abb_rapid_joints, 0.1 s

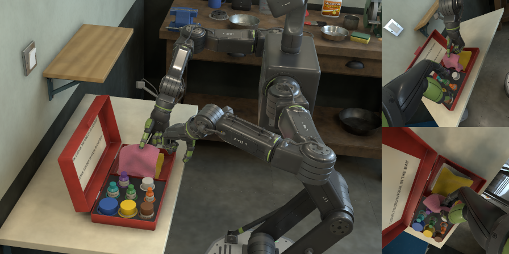R joints 91 -1 -101 85 -104 59 14, 475 195 966, 30 82 -49, 3 -52 -85, 1, tips 16 41 123, 23 57 125, 6 56 124, -10 43 56, -22 41 51. L joints 87 105 -78 130 107 -55 -16, 338 339 1054, 8 -6 -100, -78 62 -10, 40, tips 15 -19 124, 23 -74 125, 6 -75 125, -10 -40 66, -21 -39 60. Torso joints 440. Base. Camera 210 1626 1965, 6 -84 -53, -99 -10 5
T_ROB_R: MoveAbsJ [91.3,-0.9,-100.7,85.4,-103.8,58.9,14.0], vmax, fine, tool0;
T_ROB_R: g_MoveTo 0.7;
T_ROB_R: Set_thumb [16.3,41.0,123.1];
T_ROB_R: Set_index [23.1,57.0,125.0];
T_ROB_R: Set_middle [6.4,56.5,124.2];
T_ROB_R: Set_ring [-10.4,42.6,56.0];
T_ROB_R: Set_little [-21.9,41.4,51.1];
T_ROB_L: MoveAbsJ [86.8,104.6,-78.0,129.8,106.8,-55.0,-16.1], vmax, fine, tool0;
T_ROB_L: g_MoveTo 40.3;
T_ROB_L: Set_thumb [14.9,-19.0,124.2];
T_ROB_L: Set_index [23.4,-74.1,125.1];
T_ROB_L: Set_middle [6.1,-74.5,124.8];
T_ROB_L: Set_ring [-9.9,-40.2,66.2];
T_ROB_L: Set_little [-21.5,-39.4,59.9];
Set_torso [439.7];
Set_base [0.0,0.0,0.0];

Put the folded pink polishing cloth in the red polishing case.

T_ROB_R: MoveAbsJ [91.4,-0.1,-101.2,86.6,-104.5,59.0,14.4], vmax, fine, tool0;
T_ROB_R: g_MoveTo 0.2;
T_ROB_R: Set_thumb [17.2,54.1,118.1];
T_ROB_R: Set_index [21.8,49.0,122.0];
T_ROB_R: Set_middle [5.9,50.8,121.7];
T_ROB_R: Set_ring [-10.6,42.9,55.8];
T_ROB_R: Set_little [-21.2,40.6,51.7];
T_ROB_L: g_MoveTo 40.4;
T_ROB_L: Set_thumb [15.0,-19.3,124.6];
T_ROB_L: Set_index [23.4,-73.4,125.1];
T_ROB_L: Set_middle [6.1,-74.6,125.4];
T_ROB_L: Set_ring [-9.8,-40.1,65.9];
T_ROB_L: Set_little [-21.2,-39.1,59.5];
Set_base [0.0,-0.1,0.0];
